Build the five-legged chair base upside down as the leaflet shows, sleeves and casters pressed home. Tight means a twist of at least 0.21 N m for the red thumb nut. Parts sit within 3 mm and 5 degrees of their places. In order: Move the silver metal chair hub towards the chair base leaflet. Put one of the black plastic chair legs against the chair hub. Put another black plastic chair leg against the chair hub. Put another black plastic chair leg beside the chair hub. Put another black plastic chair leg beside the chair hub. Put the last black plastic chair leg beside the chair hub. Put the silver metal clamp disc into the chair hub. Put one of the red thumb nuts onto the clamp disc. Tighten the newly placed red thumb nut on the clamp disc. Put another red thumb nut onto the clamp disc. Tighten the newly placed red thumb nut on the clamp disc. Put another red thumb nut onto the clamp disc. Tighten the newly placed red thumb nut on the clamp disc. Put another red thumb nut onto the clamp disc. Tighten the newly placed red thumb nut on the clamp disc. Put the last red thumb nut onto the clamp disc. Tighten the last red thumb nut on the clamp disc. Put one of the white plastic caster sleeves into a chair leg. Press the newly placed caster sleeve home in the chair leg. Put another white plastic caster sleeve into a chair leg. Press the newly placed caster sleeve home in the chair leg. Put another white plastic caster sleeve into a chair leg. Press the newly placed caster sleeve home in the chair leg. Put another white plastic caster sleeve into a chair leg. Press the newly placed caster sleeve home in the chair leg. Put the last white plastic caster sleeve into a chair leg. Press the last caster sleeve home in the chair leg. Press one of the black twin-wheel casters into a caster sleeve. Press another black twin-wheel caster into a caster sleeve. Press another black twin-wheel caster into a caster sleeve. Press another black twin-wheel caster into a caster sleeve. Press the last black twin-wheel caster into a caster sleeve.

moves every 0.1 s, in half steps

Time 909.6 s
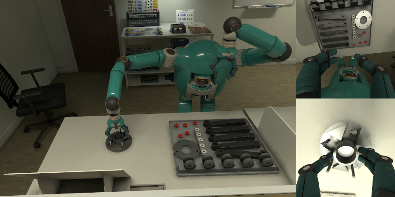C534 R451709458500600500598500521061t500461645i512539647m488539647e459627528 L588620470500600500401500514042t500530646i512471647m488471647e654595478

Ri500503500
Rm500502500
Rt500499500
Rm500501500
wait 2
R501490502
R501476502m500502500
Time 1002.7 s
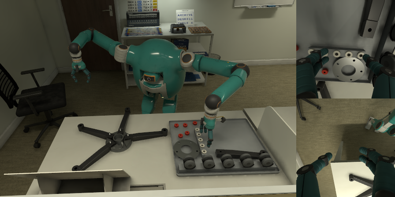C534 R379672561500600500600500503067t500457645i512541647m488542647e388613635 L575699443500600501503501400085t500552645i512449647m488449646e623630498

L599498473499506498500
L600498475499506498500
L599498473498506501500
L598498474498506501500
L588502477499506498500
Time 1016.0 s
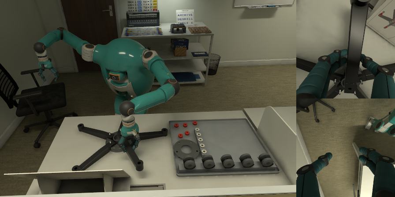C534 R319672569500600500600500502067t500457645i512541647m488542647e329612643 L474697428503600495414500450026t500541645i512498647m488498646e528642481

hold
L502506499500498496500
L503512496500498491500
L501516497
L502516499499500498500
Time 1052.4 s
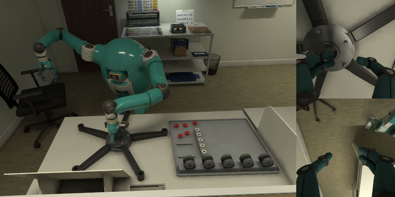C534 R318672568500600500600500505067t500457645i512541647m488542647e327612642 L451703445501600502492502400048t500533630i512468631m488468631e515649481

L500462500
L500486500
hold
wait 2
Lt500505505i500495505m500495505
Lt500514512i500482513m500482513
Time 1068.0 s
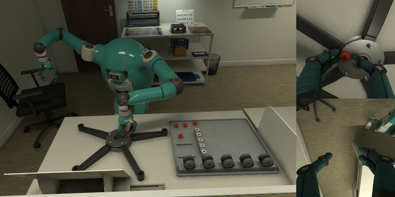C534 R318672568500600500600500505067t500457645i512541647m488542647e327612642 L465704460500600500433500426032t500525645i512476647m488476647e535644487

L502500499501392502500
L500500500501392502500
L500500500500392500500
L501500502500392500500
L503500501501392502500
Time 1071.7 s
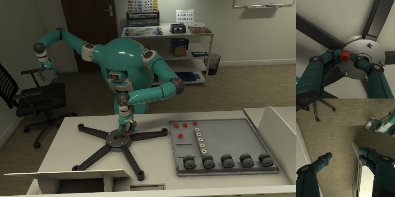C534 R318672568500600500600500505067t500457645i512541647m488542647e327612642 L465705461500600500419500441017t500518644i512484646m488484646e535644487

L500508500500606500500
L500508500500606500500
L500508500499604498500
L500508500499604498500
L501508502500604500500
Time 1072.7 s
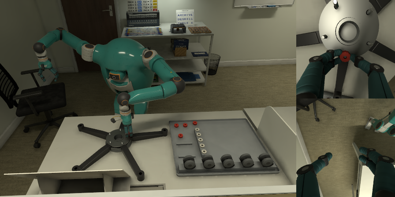C534 R318672568500600500600500505067t500457645i512541647m488542647e327612642 L466705461500600499469500595017t500518644i512484646m488484646e536643487

L500508500499604498500e500494500
L500508500502604499500e500498500
L502508499502606499500e499496498
L502508499500606500500
L500508500500598500500
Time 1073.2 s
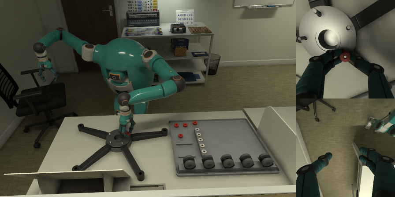C534 R318672568500600500600500505067t500457645i512541647m488542647e327612642 L466705461500600500563500578017t500518644i512484646m488484646e536641487

L500508500499560498500
hold
L500508500502504499500
hold
hold
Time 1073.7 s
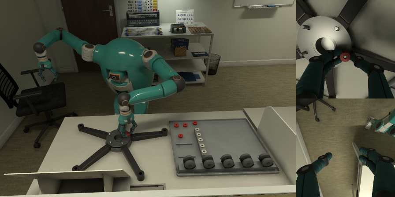C534 R318672568500600500600500505067t500457645i512541647m488542647e327612642 L466705461500600500587500549017t500518644i512484646m488484646e536641487

L500506500500498500500t500481492i500514495m500514495
L500502500500496500500t500493498i500505499m500505499
L500500500t500501500i500499500m500499500
L500498500500488500500t500502500i500498500m500498500
L500498500500452500500t500503500i500497500m500497500
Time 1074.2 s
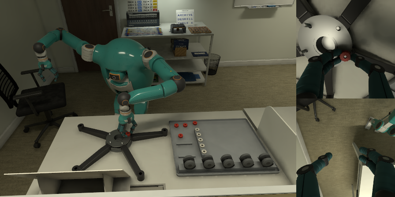C534 R318672568500600500600500505067t500457645i512541647m488542647e327612642 L466705461500600500585500553021t500520645i512482646m488482646e536640487

L498500501500412500500t500503500i500497500m500497500
L498500501500394500500
L498500501501392502500i500497500m500497500
L498500501501392502500m500497500
L500500500501392502500t500501500i500498500e497498499
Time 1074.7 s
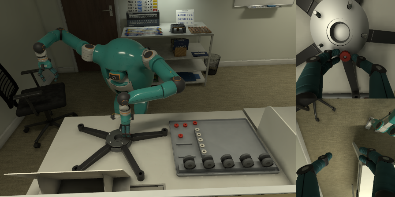C534 R318672568500600500600500505067t500457645i512541647m488542647e327612642 L465705461500600500497500600028t500523645i512478646m488478646e536642487

L499500498500392500500i500498500m500498500
L499500498500390500500
L498502501501390502500
L500502500501392502500
L500500500500392500500t500501500
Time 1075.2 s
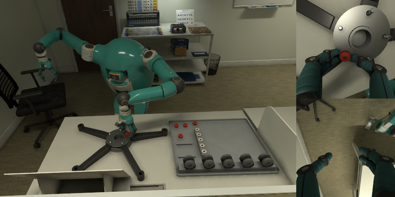C534 R318672568500600500600500505067t500457645i512541647m488542647e327612642 L465705461500600500413500549031t500524645i512476646m488476646e535643487

L499500498500392500500
L499500498501392502500
L500500500501392502500e500498500
L500500500500390500500
L501500497500390500500
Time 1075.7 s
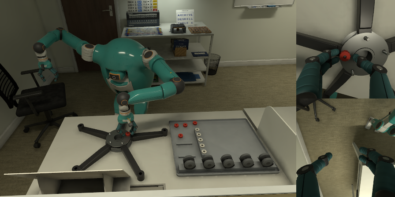C534 R318672568500600500600500505067t500457645i512541647m488542647e327612642 L465705461500600500413500450032t500525645i512476646m488476646e535643487

L502502499500392500500
L500500500501392502500
L500500500501392502500
L502500499500392500500
L502500499500390500500
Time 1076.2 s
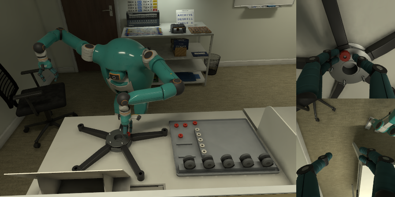C534 R318672568500600500600500505067t500457645i512541647m488542647e327612642 L466705460500600500498500400032t500525645i512476646m488476646e535646487

L500500500501392502500e500500500
L501500502501392502500
L501500502500392500500
L501500502502392499500
L500500500501392502500
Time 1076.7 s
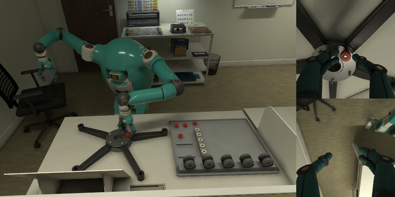C534 R318672568500600500600500505067t500457645i512541647m488542647e327612642 L466705461500600500584500446032t500525645i512476646m488476646e535647487

L502500499501390502500
L501500502500400500500
L501500502500438500500
L500500500500478500500
hold
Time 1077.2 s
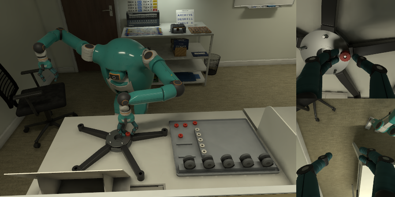C534 R318672568500600500600500505067t500457645i512541647m488542647e327612642 L466705461500600500600500503032t500525645i512476646m488476646e535648488

L500500500500500500500
Lt500497500i500504500m500504500
Lm500505500
L499500498500502500500t500496500i500504500
Lt500497500i500504500m500505500
L499500498500504500500t500497500i500504500m500505500
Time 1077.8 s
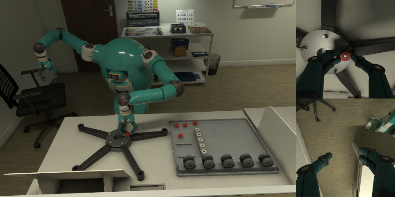C534 R318672568500600500600500505067t500457645i512541647m488542647e327612642 L466705460500600500600500502022t500521645i512481646m488482647e535648487

L500500500500506500500t500497500i500504500m500505500
L500500500500510500500t500501500i500501500m500501500
L500500500500524500500t500490496i500507497m500507497
L500502500500542500500t500480492i500515494m500515494
L500502500500570500500t500474487i500520491m500519491e502490499
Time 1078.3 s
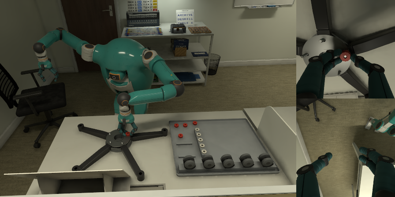C534 R318672568500600500600500505067t500457645i512541647m488542647e327612642 L466705460500600500598500482018t500519644i512483646m488484646e535648487

L500502500500594500500t500475488i500519492
L500504500499602498500t500475488i500520492m500520492
L500504500499604498500
L500504500500604500500
L500506500500604500500
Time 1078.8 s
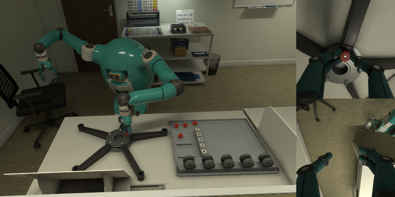C534 R318672568500600500600500505067t500457645i512541647m488542647e327612642 L465705460500600500534500406017t500518644i512483646m488485646e535646487

L500508500499604498500
L500508500499606498500
L500508500499606498500
L500508500499604498500e499492498
L500508500499604498500e499492498
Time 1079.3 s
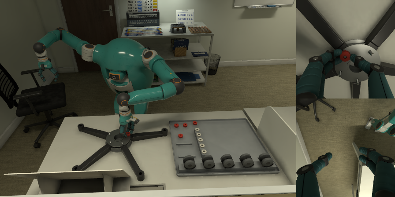C534 R318672568500600500600500505067t500457645i512541647m488542647e327612642 L465705461500600500440500420017t500518644i512483646m488485646e535645487

L500508500500604500500e500496500
L499508498500606500500e500498500
L499508498500606500500e500498500
L500508500499604498500
L500508500499604498500
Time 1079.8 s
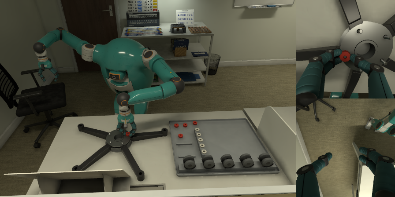C534 R318672568500600500600500505067t500457645i512541647m488542647e327612642 L465705461501600500400501507017t500518644i512483646m488485646e535643487

L500508500500606500500
L500508500500606500500
L500508500500604500500
L499508498500606500500
L499508498500606500500
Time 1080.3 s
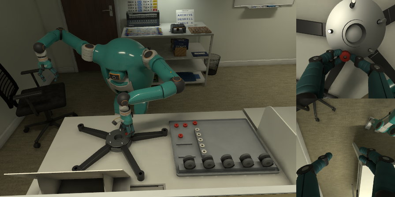C534 R318672568500600500600500505067t500457645i512541647m488542647e327612642 L466705461500600500443500582017t500518644i512484646m488485646e535643487

L500508500500604500500
L500508500500604500500e500494500
L499508498500604500500e496492497
L499508498500606500500
L500508500500606500500
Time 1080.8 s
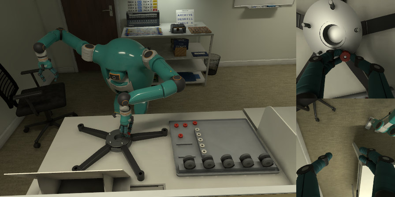C534 R318672568500600500600500505067t500457645i512541647m488542647e327612642 L466705461500600500547501588017t500518644i512484646m488485646e536641487

L499508498500604500500
L499508498501598497500
L498508501499562498500
L498508501500522500500
hold
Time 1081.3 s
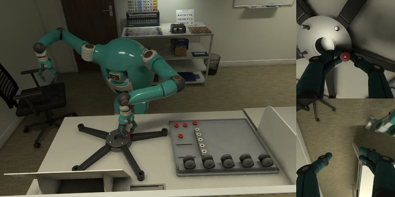C534 R318672568500600500600500505067t500457645i512541647m488542647e327612642 L466705461500600500587500549017t500518644i512484646m488485646e536641487

hold
L498506501t500487495i500510496m500510496
L498502501500498500500t500499500i500501500m500501500
L498500501500496500500t500501500i500499500m500499500
L497498499500488500500t500502500i500497500m500498500
L498498501500454500500t500503500i500496500m500497500
L498500501501416502500m500497500
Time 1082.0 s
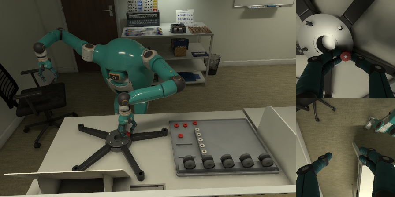C534 R318672568500600500600500505067t500457645i512541647m488542647e327612642 L466705461500600500578500562024t500522645i512481646m488482646e536641487

L498500501501400502500i500498500
L500500500500398500500e497498499
L500500500500396500500i500498500m500496500
L498500501501396502500t500501500
L498502501501396502500
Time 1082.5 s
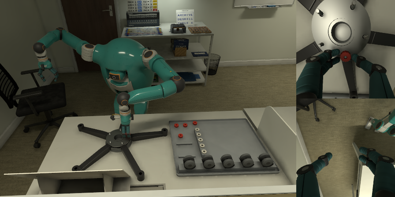C534 R318672568500600500600500505067t500457645i512541647m488542647e327612642 L465705461500600500492500600028t500523645i512478646m488478646e535641487

L499502498500398500500
L499500498500396500500i500499500
L500500500501396502500t500501500e500498500
L500500500501396502500
L499500498500396500500
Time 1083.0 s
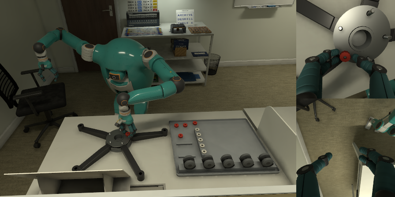C534 R318672568500600500600500505067t500457645i512541647m488542647e327612642 L465705461500600500413500549031t500525645i512476646m488477646e535642487

L499500498500396500500
L500500500501398502500
L502500499501396502500
L502500499500396500500
L499502498500396500500
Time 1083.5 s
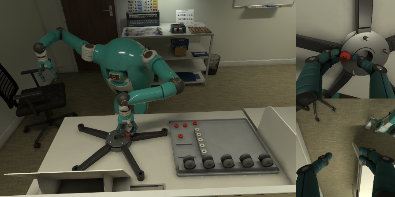C534 R318672568500600500600500505067t500457645i512541647m488542647e327612642 L465705460500600500411500454031t500525645i512476646m488477646e535644487

L499500498500398500500e500500500
L502500499501396502500
L502500499501396502500
L500500500500396500500
L500500500500396500500
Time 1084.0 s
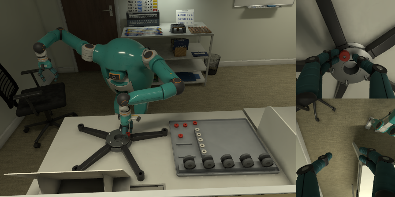C534 R318672568500600500600500505067t500457645i512541647m488542647e327612642 L465705460500600500489500401031t500525645i512476646m488477646e535645487

L501500502501396502500
L503500501501398502500e503498501
L503500501502396499500
L500500500502402499500
L500500500500440500500
